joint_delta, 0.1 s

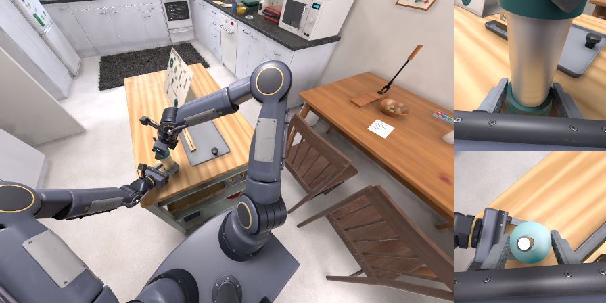R joints 19 32 44 107 127 -36 13, 512 -79 152, 39 31 -86, 62 -78 0, 59. L joints -6 60 2 107 118 39 3, 511 -77 28, 39 -83 -40, -91 -42 -1, 65. Torso joints 455. Base. Camera 29 -48 680, 46 -38 -81, -64 -77 0

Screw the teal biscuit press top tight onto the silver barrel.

R340466358526390495854490 L500499500501500499503490 B500500500
